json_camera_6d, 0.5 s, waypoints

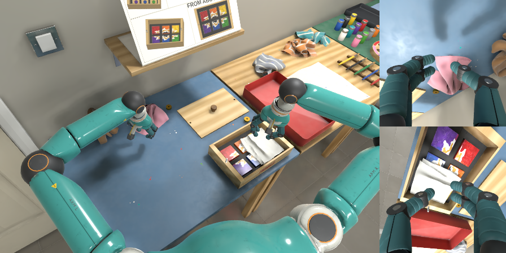R 261 25 905, -11 53 84, -90 -42 15, 27, tips 0 -23 145, 12 21 147, -12 21 146. L -179 18 991, -3 39 92, -93 -36 12, 26, tips 0 22 145, 12 -21 147, -12 -21 147. Base. Camera 862, 3 -63 -78
{"right": {"position": [0.261, 0.025, 0.905], "rotation": [-0.433, 0.736, -0.520, -0.895, -0.419, 0.153], "gripper": 0.027, "thumb": [0.000, -0.023, 0.145], "index": [0.012, 0.021, 0.147], "middle": [-0.012, 0.021, 0.146]}, "left": {"position": [-0.179, 0.018, 0.991], "rotation": [-0.378, 0.848, -0.371, -0.925, -0.360, 0.120], "gripper": 0.026, "thumb": [0.000, 0.022, 0.145], "index": [0.012, -0.021, 0.147], "middle": [-0.012, -0.021, 0.147]}, "base": [0.000, 0.000, 0.000]}

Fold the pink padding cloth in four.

{"right": {"position": [0.261, 0.025, 0.905], "rotation": [-0.433, 0.736, -0.521, -0.895, -0.419, 0.152], "gripper": 0.027, "thumb": [0.000, -0.023, 0.145], "index": [0.012, 0.021, 0.147], "middle": [-0.012, 0.022, 0.147]}, "left": {"position": [-0.172, 0.009, 1.005], "rotation": [-0.306, 0.870, -0.387, -0.950, -0.303, 0.072], "gripper": 0.026, "thumb": [0.000, 0.022, 0.145], "index": [0.012, -0.021, 0.147], "middle": [-0.012, -0.021, 0.147]}, "base": [0.000, 0.000, 0.000]}
